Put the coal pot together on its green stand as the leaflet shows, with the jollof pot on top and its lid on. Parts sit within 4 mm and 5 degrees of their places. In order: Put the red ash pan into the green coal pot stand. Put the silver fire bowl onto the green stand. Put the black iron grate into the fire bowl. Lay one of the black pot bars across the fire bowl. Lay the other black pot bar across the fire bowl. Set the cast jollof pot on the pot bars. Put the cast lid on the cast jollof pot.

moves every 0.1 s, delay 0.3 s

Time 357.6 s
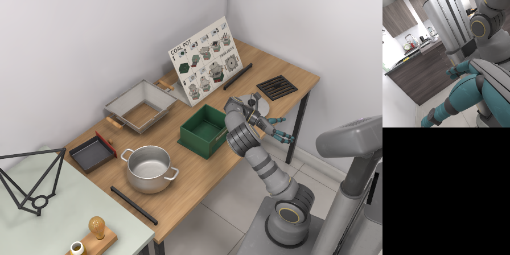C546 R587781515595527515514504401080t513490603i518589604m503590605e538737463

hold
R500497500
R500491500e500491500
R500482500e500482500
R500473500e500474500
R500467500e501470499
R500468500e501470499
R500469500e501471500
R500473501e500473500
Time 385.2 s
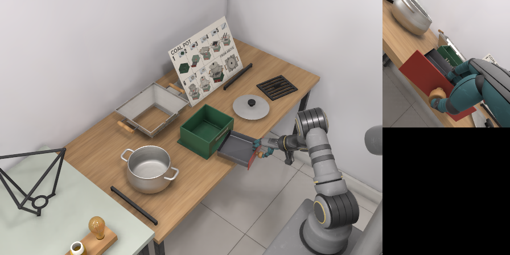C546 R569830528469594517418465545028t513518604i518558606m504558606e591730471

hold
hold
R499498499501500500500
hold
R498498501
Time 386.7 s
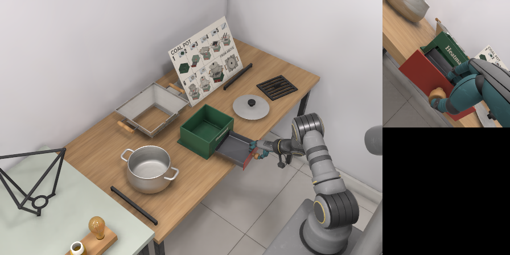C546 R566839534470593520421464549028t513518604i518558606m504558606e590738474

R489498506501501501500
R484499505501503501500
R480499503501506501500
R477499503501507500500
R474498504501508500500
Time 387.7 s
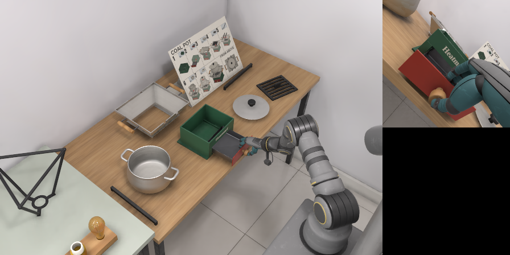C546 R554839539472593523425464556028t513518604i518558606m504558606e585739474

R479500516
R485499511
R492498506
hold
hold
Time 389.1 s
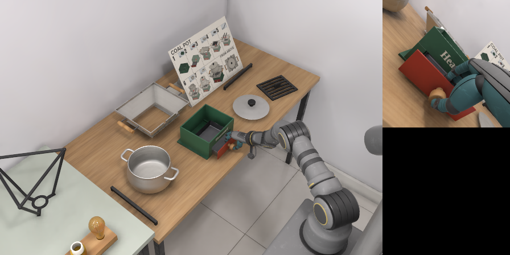C546 R541840548472593524426464557028t513518604i518558606m504558606e581746474

R500499500t500499500i500502500m500502500
Rt500499500i500502500m500502500
Rt500498500i500502500m500503500
Rt500495500i500506500m500505500
Rt500497499i500505499
Rt500500499m500503499
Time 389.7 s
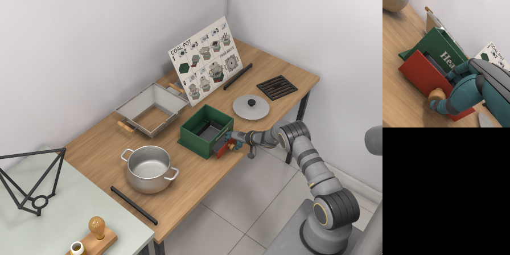C546 R541840548473593524426464557034t513514605i518561606m503561606e581746474

Rt500501500
R500495500
R500486500
R501483499501499502500t499501500
R504486497503499504500
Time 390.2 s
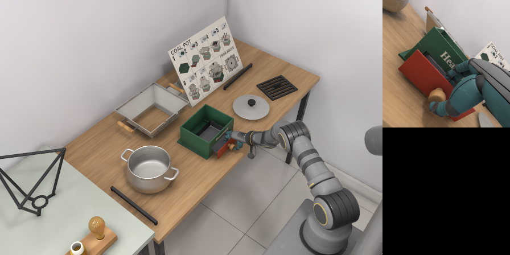C546 R541840548472593524426464557041t513512604i518566605m503566605e581746474

R506494495504500507500
R507499495505500508500
R507502495506500508500
R507502495506500508500
R507503495506500508500
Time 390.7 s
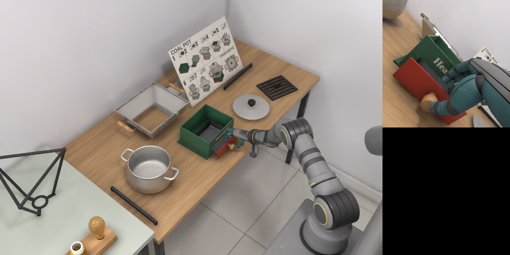C546 R542835547468591527428458555041t512513604i518566605m503566605e582743473

R507503495506500509500
R506504495506500508500
R506507496505500507500
R504511497504500506500
R500514500
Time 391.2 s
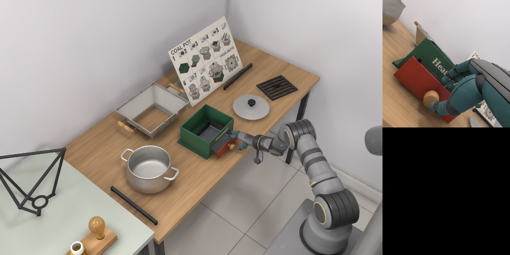C546 R544836545457584534434445551041t512513604i518566605m503566605e585745475

R496514504
R490509508
R486504510
R483500512
R483500512m500501501
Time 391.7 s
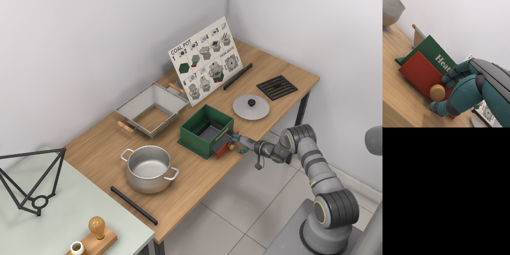C546 R545841545452579538438439549041t512513604i518566605m503566605e587752476

R484500512
R488500509m500502501
hold
R497500503m500503501
hold
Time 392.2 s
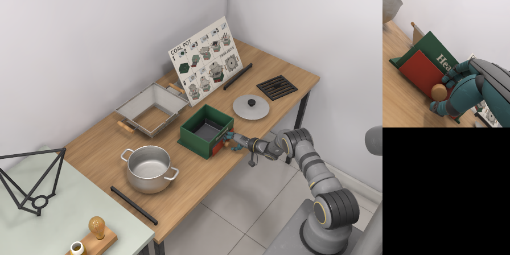C546 R539841550452579538438439549039t512513604i518566605m503564605e586757476

R499500501
Rm500504500
R500499500t500503500i500498500m500498500
R505490496t500505500i500495500m500496500
R509479492m500496500
R506463487499500498500t500504500i500496500m500496500
R498453482498500497500i500499500m500499500
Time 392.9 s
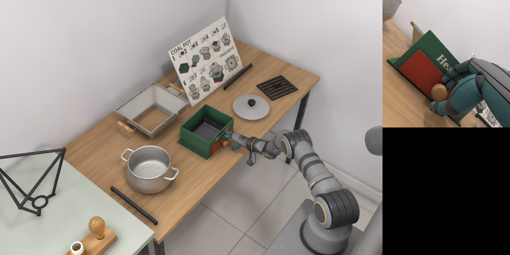C546 R537841551452579538438439549039t512513604i518565605m503564605e585758476

R482453475496500494500t501510498i500494499m500497499
R470460467494501492500t500501500i500499500m500499500
R460467461492501491500t501508498i500495499m500496499
R457472458491501490500t500497501i500501501m500501501
R456474458491500490500
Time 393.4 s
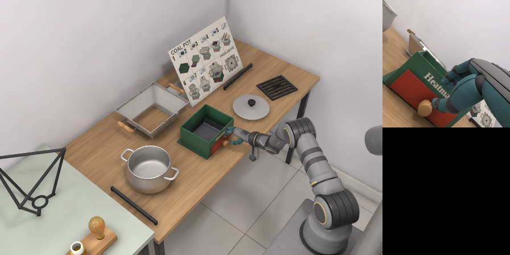C546 R538827545454581537436441550026t513521604i518559605m504559605e584740473

R455475458491500489500e477465463
R457476460491500490500e474470460
R460477462492501490500e475476460
R467481469493501492500e481482467
R475485476495501494500e487488475
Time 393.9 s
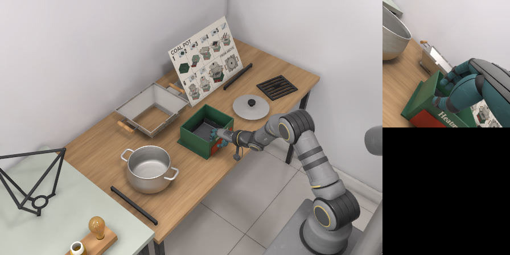C546 R521815528467590527430457557025t513521604i518559606m504559606e575721460

R485491487497500496500e493494485
R493496494e497498493
hold
hold
hold
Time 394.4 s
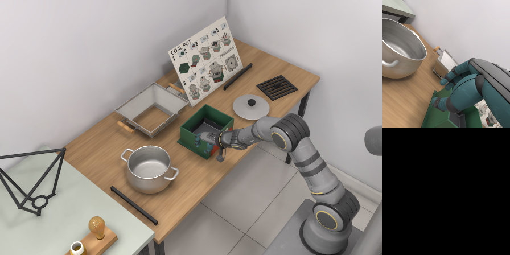C546 R508808515477596519426471561026t513520604i518559606m504559606e567713447

hold
hold
hold
R501501501
hold
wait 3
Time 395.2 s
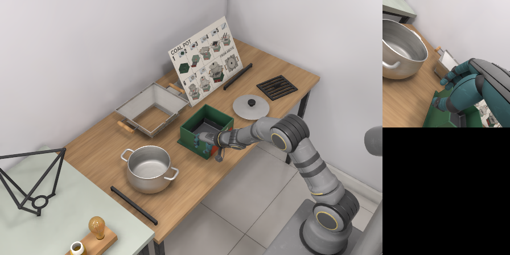C546 R507808515478596518426471561026t513520604i518559606m504559606e567713447

B502499500
B507497500
B515494500
B524490500
B532487500
B540484500
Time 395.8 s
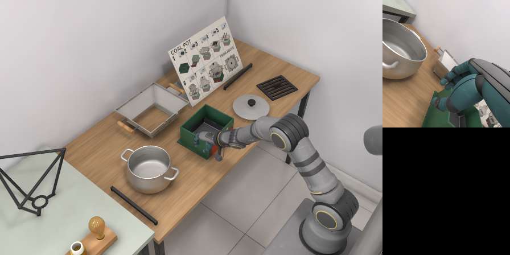C546 R507807516478596518426471561026t513520604i518559606m504559606e566713448

B547481500
B553478500
B558476500
B562475499
R499500501 B565474499
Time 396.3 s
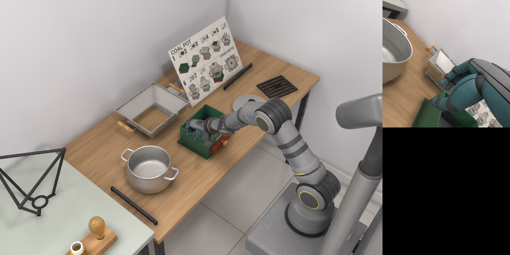C546 R497808535478596518426471561026t513520604i518559606m504559606e558713464

B568473500
B569472500
B569472500
B567472500
B565473500
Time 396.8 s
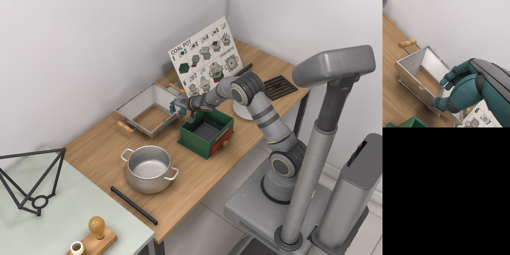C546 R480808567478596518426471561026t513520604i518559606m504559606e542713495

B562475499
B558477499
B553479500
B546481500
B539484500
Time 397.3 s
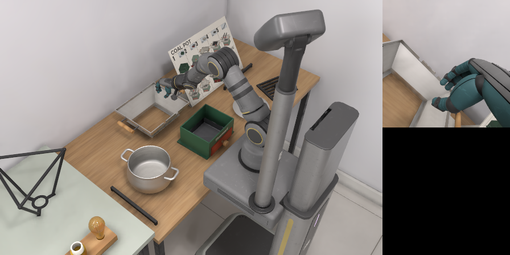C546 R464808600478596518426471561026t513520604i518559606m504559606e525713528

B532487500
B524490500
B516493500
hold
hold
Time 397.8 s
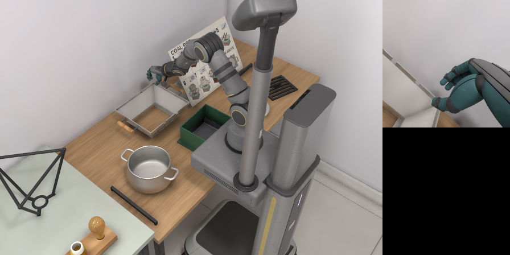C546 R453808620478596518426472561026t513520604i518559606m504559606e513713550

hold
hold
hold
R488501497498500497500
R476502493495500494500
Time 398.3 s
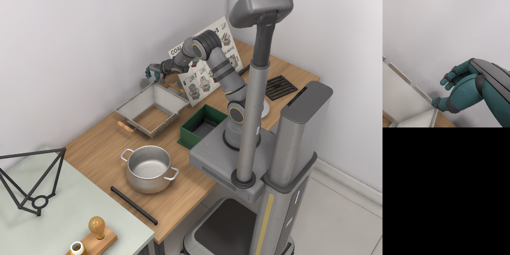C546 R452808622478596518426471561026t513520604i518559606m504559606e511713554

R461503489492501491500
R454505488491501489500
R454509489491502489500
R460513492492502490500
R473518495e493530518
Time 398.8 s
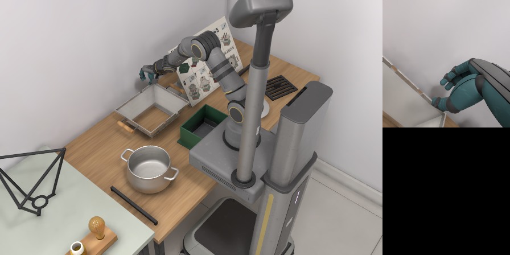C546 R444809619485598512424481562026t513520604i518559606m504559606e511715555

R485520496497500497500e489522507
R494515497e491511501
Re495505500
R500502501500500500500
hold
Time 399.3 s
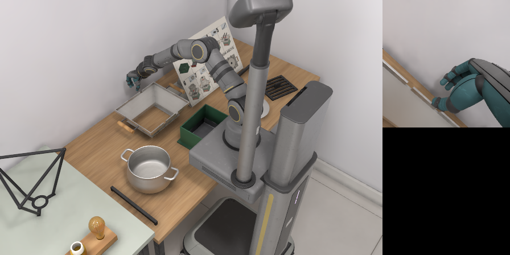C546 R431816616496600503424495565026t513520604i518559606m504559606e511727565

hold
hold
R500509500498500498500
R500518500496500496500
R500527500495500494500
R500528500495499494500
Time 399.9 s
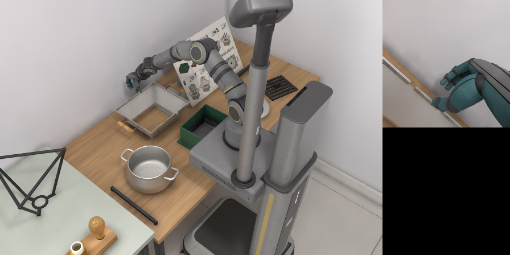C546 R430817616497600503424495565026t513520604i518559606m504559606e510728565

R501527499495499494500
R503525498495500494500
R505522496495500494500
R507520494495500494500
R508518493495500495500
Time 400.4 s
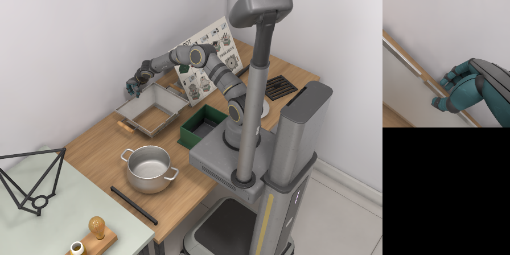C546 R431827615504600497424505564026t513520604i518559606m504559606e509737570

R508517494495500495500
R508516494495500495500
R507514495495500495500
R505510496
hold
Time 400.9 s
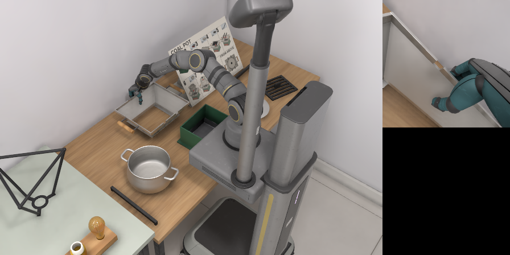C546 R434836613512599490425516564026t513520604i518559606m504559606e509744571

hold
hold
Rt500503500i500496500m500497500
Rt500505500i500494500m500494500
Rt500505500i500494500
Rt500504500i500494500m500494500
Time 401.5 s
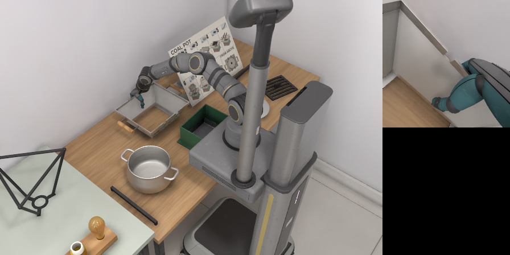C546 R435839611517597485425522563026t513520604i518559606m504559606e508748572

Rt500504500i500494500m500494500
Rt500504500m500494500
Rt500504500i500500499m500494499
Rt499505500m500494499
Rt499505500m500495500
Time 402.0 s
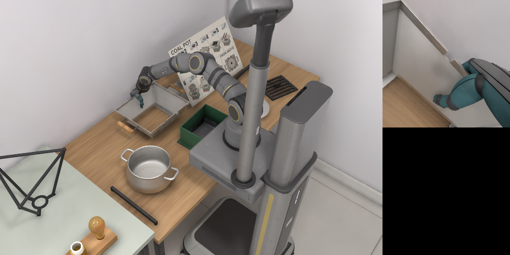C546 R435839611517597485425522563012t513526605i518550606m504551606e508748572

Rt500505500m500500499
Rt500501499m500498499
Rt501509496i500495498m500495497
Rt502517492i499489496m501491496
Rt503521490i499487495m501490495
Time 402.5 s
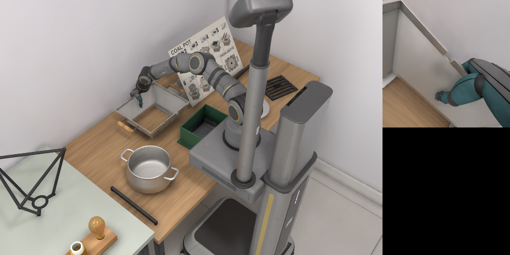C546 R435839611517597485425522563004t513532605i518550605m503547606e508748572

Ri499491497m501490495
Rm500490495
hold
Rt502519491
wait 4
R500499501
hold
hold
R501494500502500502500e498489497
R503488499504500504500e501479497
R504481497505500506500e503468494
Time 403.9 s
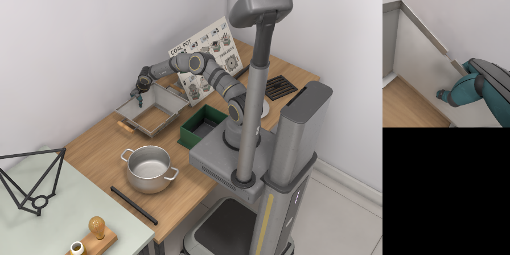C546 R435840611517597485425523563000t513534603i517546604m503545606e508748572

R506476495507500507500e505463492
R507472494507500508500e503458485
R508468492508500509500e500454478
R508462491508500510500t502519492m501489494
R508459490507500509500
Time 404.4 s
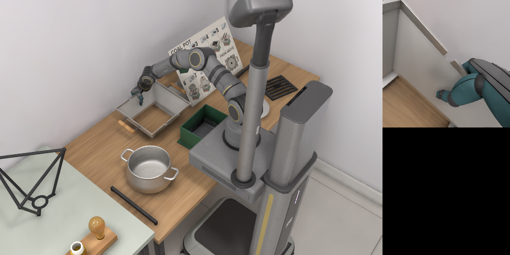C546 R436835610512599490424516563000t513534603i517546604m503546606e509739570

R508458489506500508500
R508459489505501506500
R508460489504501505500t502521490
R507460489504500504500
R507458489503500504500
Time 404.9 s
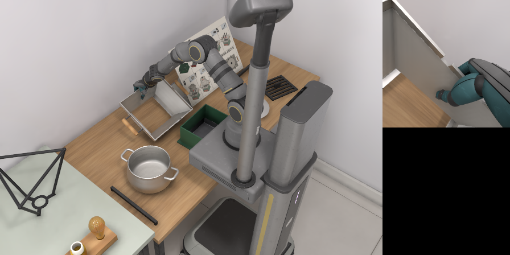C546 R440821607499600501423499564000t513533604i517545604m506545605e508721559

R506454488502500503500t501517492i500489495m498484491
R506449490501500501500
R505448494500499500500
R504448496e546485515
R503451498500498499500e538490511
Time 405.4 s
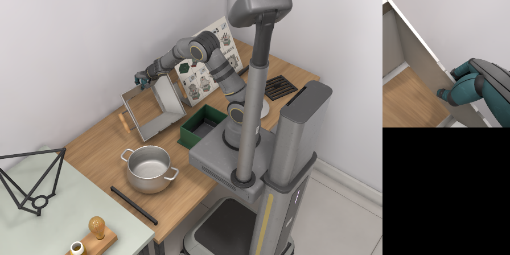C546 R442804603491599507424488564000t513536603i517549605m506548607e511708545

R501456497
R500461498
R500467499498499499500
R500473499e514500507
R500478500e511501507
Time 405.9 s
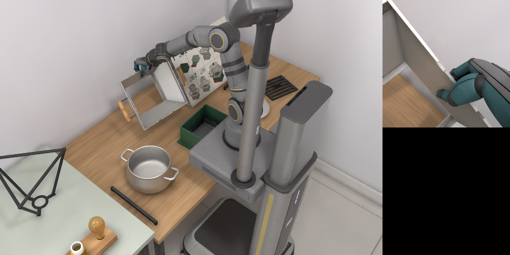C546 R443784602490599509423486562000t514536603i518548604m506547607e528701548

R500483500
R501489500t501516493m498484491
hold
hold
hold
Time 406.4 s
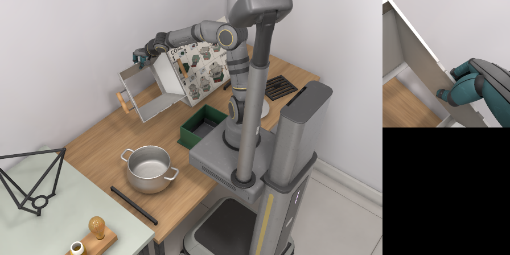C546 R443774602489599509423486562000t514535603i518548604m506547607e533700549

hold
B495496500
B487489500
B477481499
B468474499
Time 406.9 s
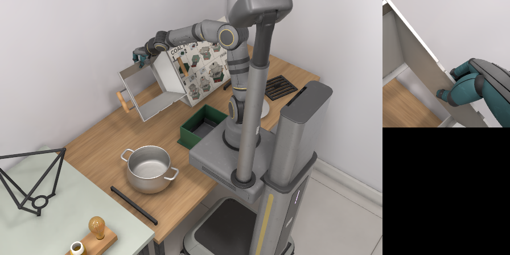C546 R443773602489599508423486562000t513535603i518548604m504547606e534700549

R503496499498500498500 B459468499
B453463499
B449460499
R501496500 B447458499
B447458499
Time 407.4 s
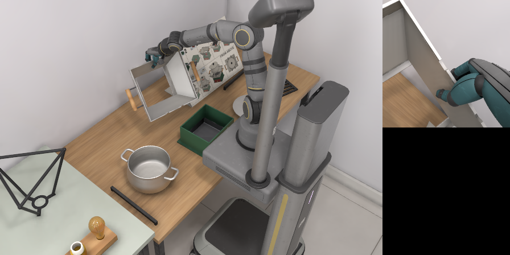C546 R459773602490599509423487562000t514535603i518548604m504546606e550700548

R500497500498500498500 B449459499
R500497500 B452461499
B457466499
B464472499
B473479499
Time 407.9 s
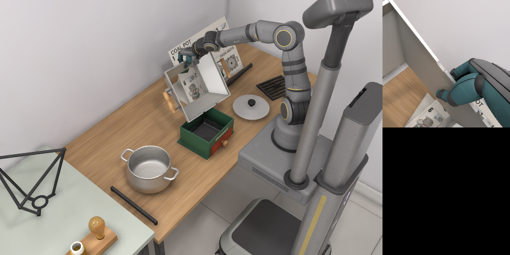C546 R494773601490599508423487562000t514535603i518547604m504546606e584700548

B483486500
hold
hold
hold
hold
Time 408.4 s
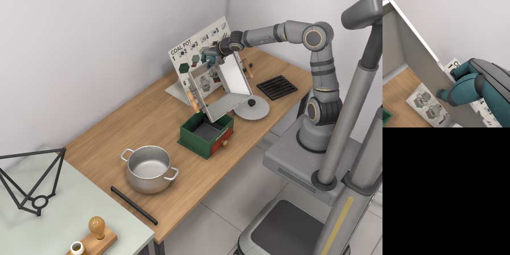C546 R516772600491599508423488562000t514535603i518547604m504546606e606700547

hold
hold
hold
R501497494t500516493i500490496m500485490
R501498487
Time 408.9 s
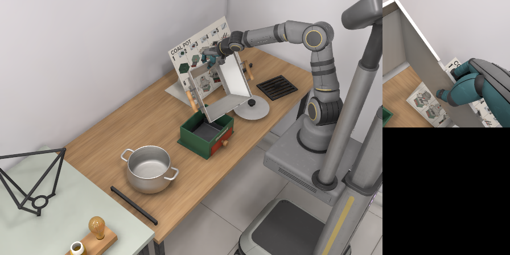C546 R516773600491599508423488562000t514535603i518547604m504546606e606700547

R500500479
R500501475499500499500i499492497
R500503470499499500500
R500503466
R500504462
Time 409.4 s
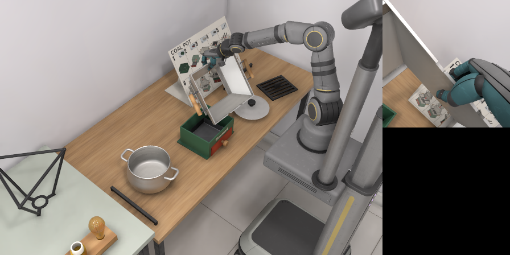C546 R516773597491599508423488563000t513534603i519547604m504546606e606699545

R500504461
R501504464
R501504468
R501504473
R500503477
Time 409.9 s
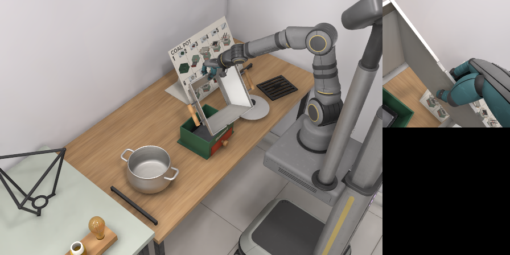C546 R515775583489599508422487562000t513534603i519547604m504545605e606696536

R500502482
R500501487
R500500492
R500500496499500499500
hold
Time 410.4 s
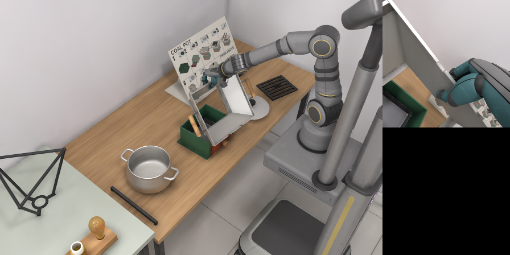C546 R516777571490599508422487562000t513534603i519547604m504545605e606694529

hold
hold
hold
hold
hold
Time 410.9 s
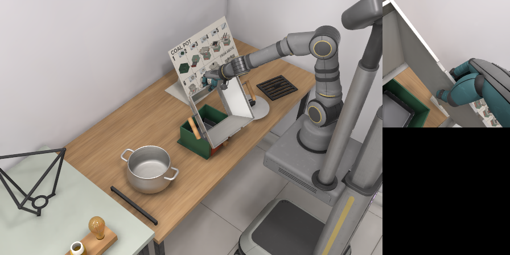C546 R516778569490599508422487562000t513534603i519547604m504545605e606694529

R500501499t500516494i498491496
R500502499
hold
hold
Rt501516493i500490495
